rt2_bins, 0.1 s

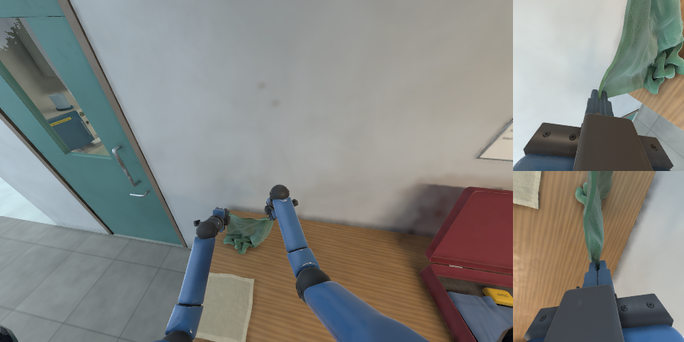R 656 -78 306, 23 6 -97, 92 31 24, 6. L 661 154 327, 81 -13 -57, -56 9 -82, 4. Base. Head 0 38. Camera 117 0 1019, 79 0 -61, 0 -100 0

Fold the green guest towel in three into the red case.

0 126 127 138 131 120 121 238 127 128 135 128 128 128 250 128 128 128 128 128
